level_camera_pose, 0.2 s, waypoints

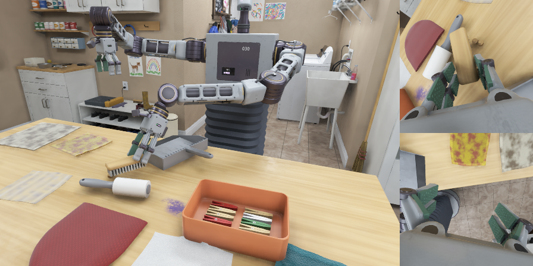R -403 179 1129, 0 100 1, -69 0 73, 112. L -204 394 755, -40 78 -48, -55 21 81, 45. Camera 464, 0 38 93, 100 -1 0
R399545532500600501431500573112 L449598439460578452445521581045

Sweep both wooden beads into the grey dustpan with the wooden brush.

L447599441468578446432521570036
